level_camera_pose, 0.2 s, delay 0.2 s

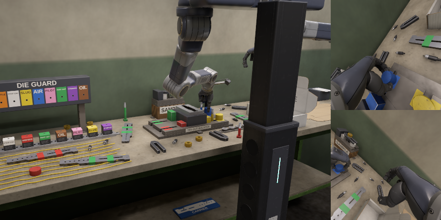R 480 220 1693, -10 99 11, -63 -15 76, 52, tips 15 13 124, 24 80 125, 7 80 125, -10 40 66, -21 39 59. L 242 448 1632, 0 100 0, -4 0 -100, 34, tips 15 -22 124, 23 -71 125, 6 -71 125, -10 -43 56, -22 -42 51. Base. Camera 518, 0 27 96, 100 -1 0
R620555673490599511437485576052t500500500i500500500m500500500r500500500l500500500 L560612658500600500496500400034t500500500i500500500m500500500r500500500l500500500 B500500500

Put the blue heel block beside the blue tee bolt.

R616558674490599511437486577052l499500499 L561612658500600500495500400046t501507500i500493500m500493500r500502501
